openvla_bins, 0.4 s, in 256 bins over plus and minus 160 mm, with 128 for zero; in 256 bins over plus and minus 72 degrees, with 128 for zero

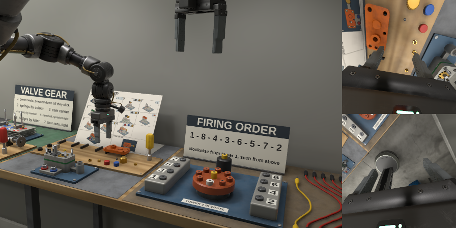R 58 -148 665, -3 98 22, 61 19 -77, 110. L -294 103 1311, -3 98 21, -40 18 -90, 70. Camera 484, 3 -98 -22

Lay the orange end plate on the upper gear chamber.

128 128 128 128 128 128 255 156 142 163 128 127 128 162
